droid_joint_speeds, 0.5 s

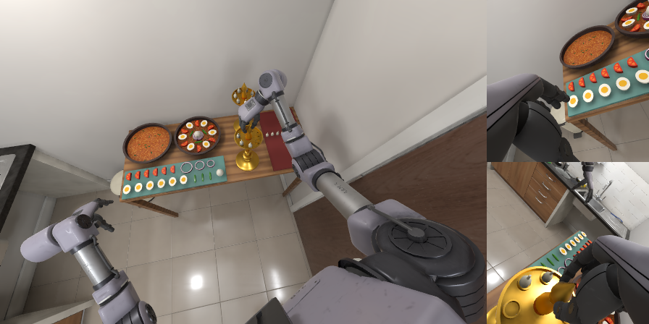R joints 39 20 80 60 -111 -67, 566 -309 1146, 0 2 -100, 15 99 2, 12, tips 15 27 124, 22 65 126, 5 44 73, -11 40 65, -27 38 58. L joints 23 17 89 22 -79 -6, 583 361 1063, -7 -3 -100, -99 11 7, 96, tips 15 12 123, 26 -105 124, 5 -106 125, -16 -106 122, -40 -102 103. Torso joints 653. Base. Camera 210 -34 1744, 35 -24 -90, -57 -82 0

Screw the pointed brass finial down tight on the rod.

[-0.24, 0.07, 0.37, -0.10, 0.34, 0.64, 1.00, 0.001, 0.009, -0.002, 0.000, -0.007, -0.003, 0.000, 0.000, -0.008, 0.000, 0.000, -0.008, 0.000, 0.000, -0.005, 0.00, 0.00, 0.00, 0.00, 0.00, 0.00, 0.00, 0.000, 0.000, 0.000, 0.000, 0.000, 0.000, 0.000, 0.000, 0.000, 0.000, 0.000, 0.000, 0.000, 0.000, 0.000, 0.000, 0.000, 0.000, 0.000]
